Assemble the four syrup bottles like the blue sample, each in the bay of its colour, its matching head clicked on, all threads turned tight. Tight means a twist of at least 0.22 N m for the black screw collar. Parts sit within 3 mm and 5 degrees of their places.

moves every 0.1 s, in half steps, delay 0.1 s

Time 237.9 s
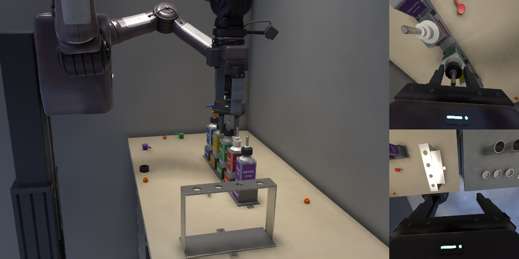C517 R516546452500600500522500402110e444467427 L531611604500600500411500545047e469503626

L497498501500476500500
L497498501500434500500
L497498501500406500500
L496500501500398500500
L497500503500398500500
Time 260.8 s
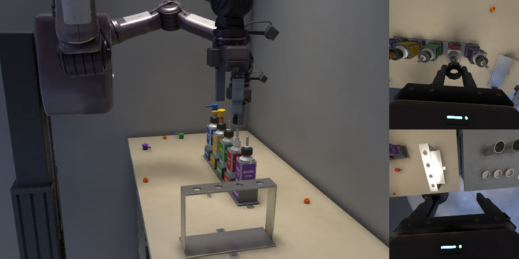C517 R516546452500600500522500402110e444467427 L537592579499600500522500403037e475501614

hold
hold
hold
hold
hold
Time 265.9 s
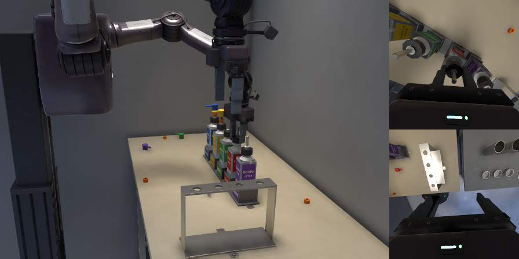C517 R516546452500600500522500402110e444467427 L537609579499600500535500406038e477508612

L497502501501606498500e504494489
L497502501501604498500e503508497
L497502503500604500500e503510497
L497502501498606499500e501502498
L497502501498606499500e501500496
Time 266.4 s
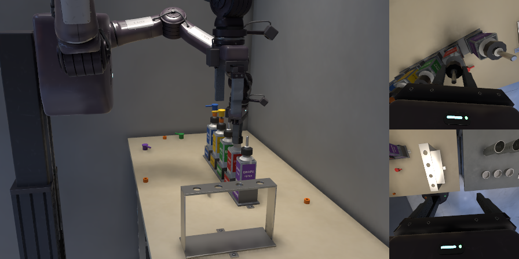C517 R516546452500600500522500402110e444467427 L537610580499600501440500420038e477507611

L497502501500604500500e502502494
L498502499500604500500e502502494
L498502499500606500500e501500496
L496502499500606500500e503508499
L496502501498606499500
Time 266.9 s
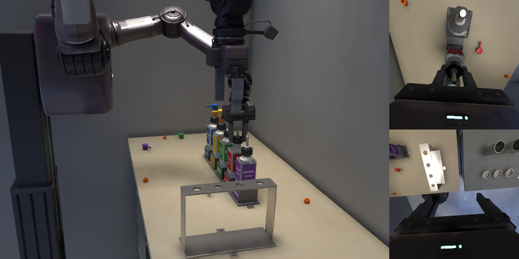C517 R516546452500600500522500402110e444467427 L537610579500600502400500508038e477506611

L497502501498596499500
L496502501500560500500
L496502499500522500500
hold
hold
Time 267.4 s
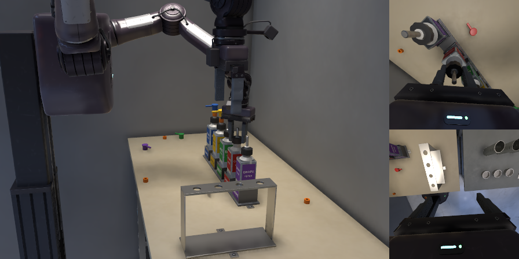C517 R516546452500600500522500402110e444467427 L537610580501600501415500552038e477504610

L496502501498500499510
hold
hold
L496502499500498500500
hold
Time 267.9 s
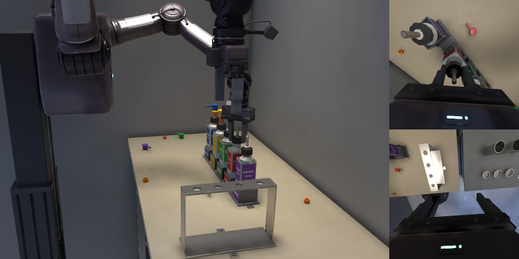C517 R516546452500600500522500402110e444467427 L537610579500600501415500552048e477504610

hold
L497498501500492500500
L497498503500456500500
L496498501500420500500
L497498501500402500500
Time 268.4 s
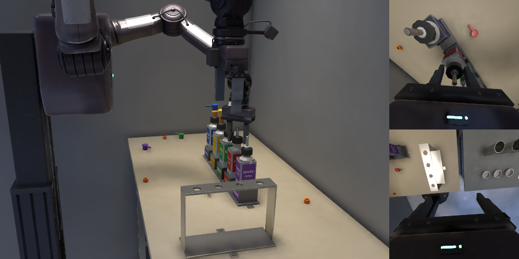C517 R516546452500600500522500402110e444467427 L537610579500600501405500531048e477506611

L497498503500398500500
L495500503501398498500
L497500501501398498500
L497498501500398500500
L496498501500400500500
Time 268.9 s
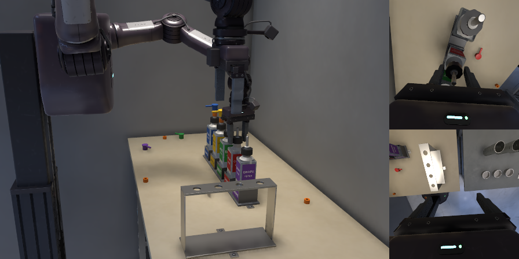C517 R516546452500600500522500402110e444467427 L537610579499600501427500432048e477514614

L496498501500400500500
L497498501500398500500e502510501
L497500503500398500500e502496492
L497498501501398498500
L497498501501398498500e501502496
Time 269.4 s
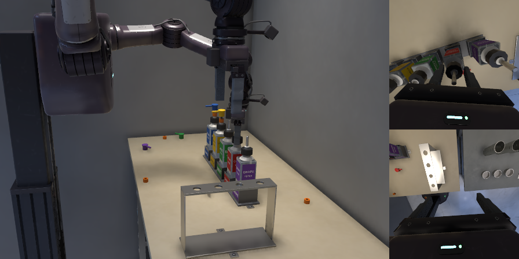C517 R516546452500600500522500402110e444467427 L537610580499600500504500400048e477516615

L496498501500398500500
L496498501500398500500e502500492
L497500501500398500500
L497498501500398500500e502500494
L495498503500398500500e502496494
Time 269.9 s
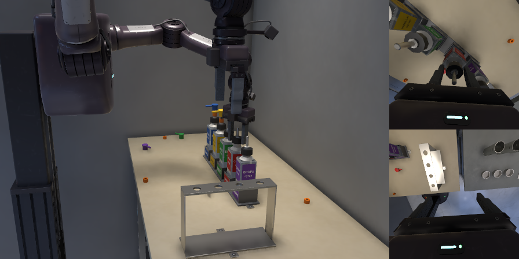C517 R516546452500600500522500402110e444467427 L537610579499600500590501456048e477517615

L497496501500400500500e503502499
L497498501500400500500e503504499
L495502503500398500500e501504496
L496500501500398500500e501504496
L497498501500398500500e502502492
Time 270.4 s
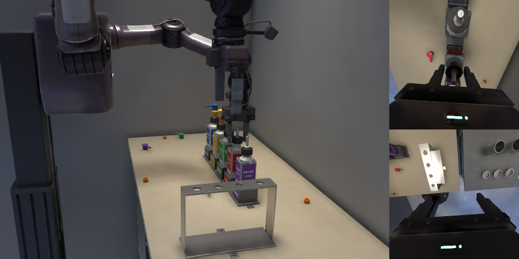C517 R516546452500600500522500402110e444467427 L537610579500600499587500548048e477517616

L497496501500398500500e502498492
L497498501500398500500e502498492
L497498501500398500500e503504497
L497498501500398500500e503506499
L495500503500406500500e502504492
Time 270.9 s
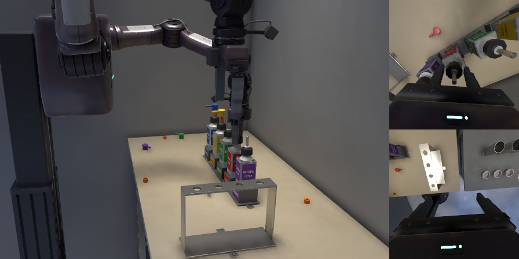C517 R516546452500600500522500402110e444466427 L537610579500600500509500600048e477516616

L496500501500442500500
hold
L497500503500496500500
L497498503
hold
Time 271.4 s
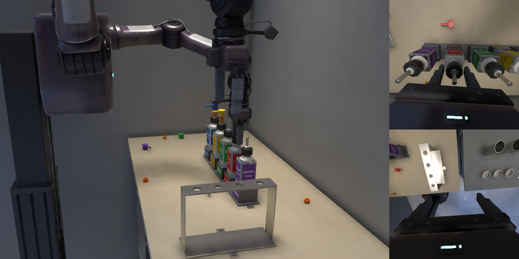C517 R516546452500600500522500402110e444467427 L537610580500600500483500598048e477517616

L497498501500502500483
hold
hold
hold
hold
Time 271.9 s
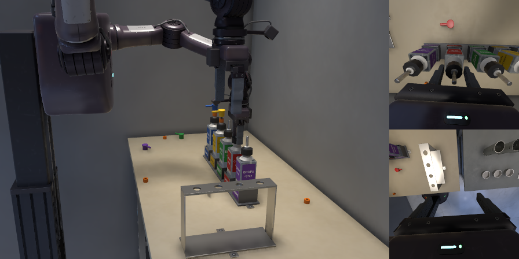C517 R516546452500600500522500402110e444467427 L537610579500600500483500599038e477517616

hold
L496498501500506500500
L496498501500544500500
L496500501498584499490
L496500501498600499500e502474488
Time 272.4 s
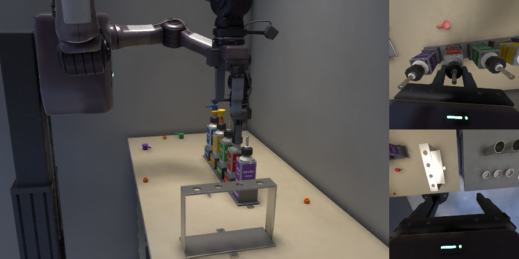C517 R516546452500600500522500402110e444467427 L537610579500600500525500597038e477515616

L496500501500604500500
L496500501500604500500
L497500501498604499500
L497500501500604500500
L496500501500604500500
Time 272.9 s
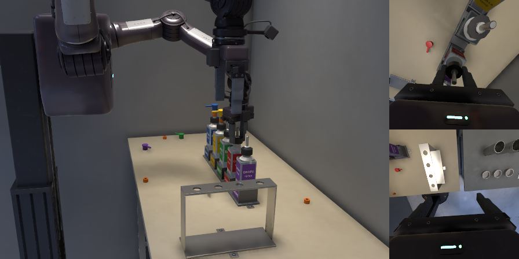C517 R516546452500600500522500402110e444467427 L537610579500600500591500541038e477508613

L496500501500604500500e504494487
L497500501500604500500e506504489
L497500501500604500500e504506493
L495500503500604500500e504508495
L495500503500604500500
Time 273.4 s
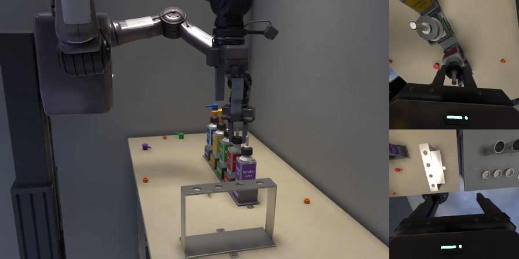C517 R516546452500600500522500402110e444467427 L537610579500600500584500446038e477507612

L497500501500604500500e503500490
L497500501500606500500e504510493
L497500501500604500500e504510495
L497502503500604500500e504508493
L497502501500604500500e502502492
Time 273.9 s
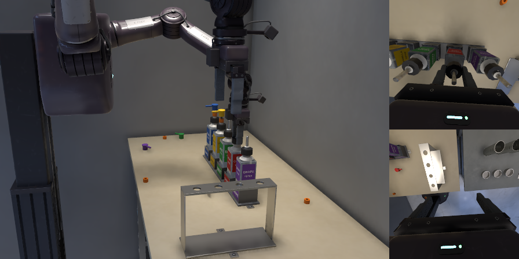C517 R516546452500600500522500402110e444467427 L537610579499600500491500400038e477507611

L497502501500604500500e504508493
L497502501500604500500e503510497
L497502501500604500500e501502496
L497502501500606500500e502502494
L497502501500606500500e504508495
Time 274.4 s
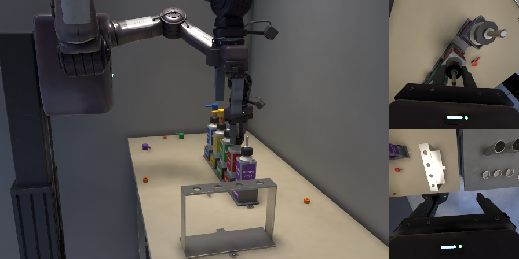C517 R516546452500600500522500402110e444467427 L537610579500600501412500453038e477507611

L497502501500604500500
L497502501500604500500e502500492
L497502501500604500500
L497502501498604499500
L497502501498598499500
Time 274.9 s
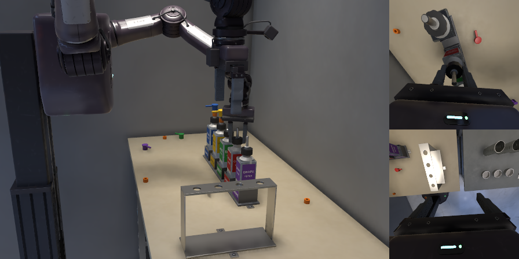C517 R516546452500600500522500402110e444467427 L537610580500600500412500547038e477504610

L496502501500560500500
L496502501500522500500
hold
hold
L497502501500498500510
hold
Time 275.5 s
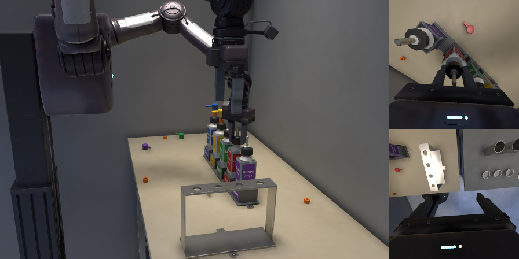C517 R516546452500600500522500402110e444467427 L537610579500600501422500562038e477502608

hold
hold
hold
hold
L496498501498492499500
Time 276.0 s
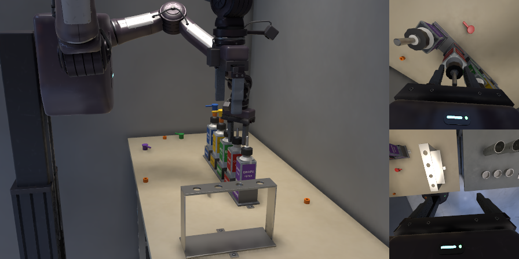C517 R516546452500600500522500402110e444467427 L537611579500600501422500562048e477502608

L496498501499454497500
L497498503500414500500
L497498503500396500500
L497498501500392500500
L497498501500392500500
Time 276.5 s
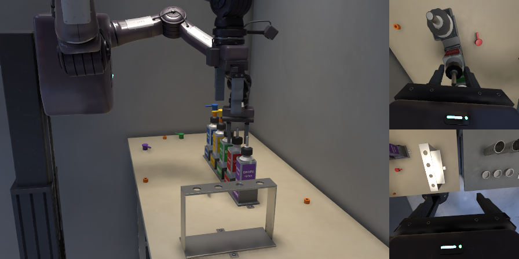C517 R516546452500600500522500402110e444467427 L537611579500600500402500482048e477508612

L496500501500392500500
L496500501500392500500
L497498501500392500500
L497498501500392500500
L497498503500392500500
